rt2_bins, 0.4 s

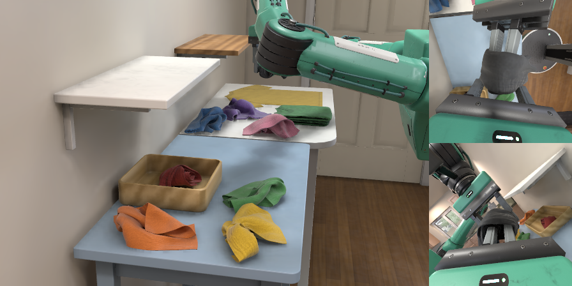R 518 -69 1099, 25 96 12, 84 -15 -53, 15. L 519 -35 1084, -1 -8 -100, -97 25 -1, 64. Base. Camera 376 1408 1328, 19 -93 -31, -98 -21 1

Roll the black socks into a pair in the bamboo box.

0 128 128 128 128 128 128 220 128 125 128 128 128 128 107 128 128 128
